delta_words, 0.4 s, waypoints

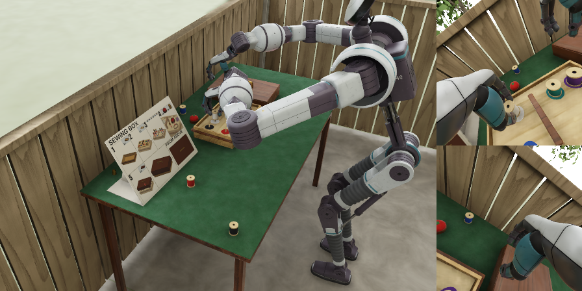R 5 1009 2048, 1 100 1, -89 0 45, 58, tips 21 19 153, 30 97 155, 6 97 154. L -11 1049 1761, -1 100 1, 89 2 -45, 24, tips 21 -33 153, 30 -80 155, 5 -75 154. Base. Camera 1158, 0 58 81, 100 -1 0

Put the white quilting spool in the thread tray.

R right 0 open 1t500500500i500500500m500500500 L down 8 close 15t500492498i500505499m501503499 B500500500
